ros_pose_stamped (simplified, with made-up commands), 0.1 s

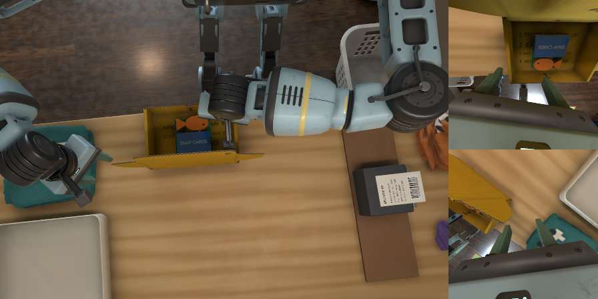R 474 -349 177, -1 20 -98, 79 -60 -13, 51. L 350 -69 130, -7 -5 -100, -17 -98 7, 82. Base. Camera 552 -72 942, -15 1 -99, 2 100 0
right_pose: {position: {x: 0.4737, y: -0.3489, z: 0.1766}, orientation: {x: -0.894, y: -0.437, z: -0.041, w: 0.093}}
right_gripper: {position: 0.0505}
left_pose: {position: {x: 0.3500, y: -0.0687, z: 0.1295}, orientation: {x: 0.996, y: -0.084, z: -0.032, w: 0.030}}
left_gripper: {position: 0.0821}
base: {forward: 0.0000, left: 0.0000, turn_left: 0.000}

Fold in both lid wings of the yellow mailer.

right_pose: {position: {x: 0.4735, y: -0.3490, z: 0.1768}, orientation: {x: -0.894, y: -0.437, z: -0.041, w: 0.092}}
left_pose: {position: {x: 0.3608, y: -0.0176, z: 0.1405}, orientation: {x: 0.987, y: -0.154, z: -0.015, w: 0.044}}
left_gripper: {position: 0.0741}
base: {forward: 0.0000, left: -0.0001, turn_left: 0.000}
